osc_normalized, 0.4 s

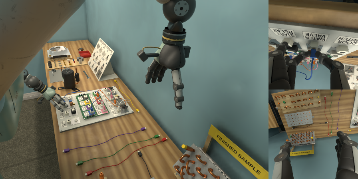R 538 -149 522, 0 0 -100, 0 100 0, 126, tips 0 -75 145, 23 74 147, 0 74 147, -23 74 147. L 218 566 55, 64 -6 -76, -2 100 -9, 8, tips 0 14 143, 23 -77 145, 0 -12 145, -23 -78 145. Base. Camera 262 -539 807, 34 78 -53, 92 -38 5

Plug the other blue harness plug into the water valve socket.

[-0.001, -0.002, 0.000, 0.000, 0.000, 0.000, -1.00, 0.000, 0.000, 0.000, 0.000, 0.000, 0.000, 0.000, 0.000, 0.000, 0.000, 0.000, 0.000, 0.003, 0.001, -0.048, -0.008, -0.009, 0.004, 1.00, 0.000, -0.022, -0.033, 0.000, 0.000, 0.000, 0.000, 0.015, -0.035, 0.000, -0.004, -0.007, 0.000, 0.000, 0.000]
